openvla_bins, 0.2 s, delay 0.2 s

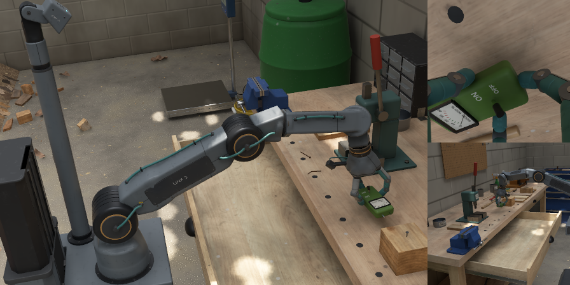R 450 148 1624, 27 82 50, 65 -54 53, 56, tips 0 -38 146, 27 16 145, -32 20 146. Camera 1903, -8 -87 -49

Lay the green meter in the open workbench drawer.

128 128 129 128 128 128 73 128 128 128 128 128 128 128 128 128
